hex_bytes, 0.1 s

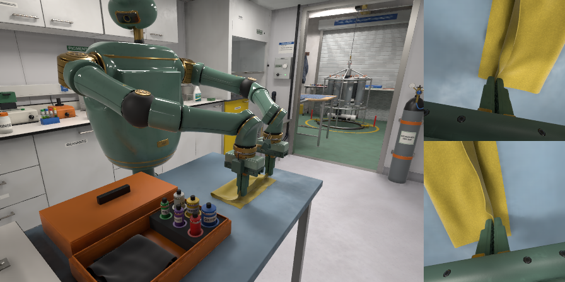R 93 360 652, -2 100 0, 78 2 -62, 2. L 213 362 805, -1 100 0, -79 -1 62, 2. Base. Camera 391, 0 29 96, 100 0 0

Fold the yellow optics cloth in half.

7FE80880D7FC805801FE28007F680F800800800FEE800800800
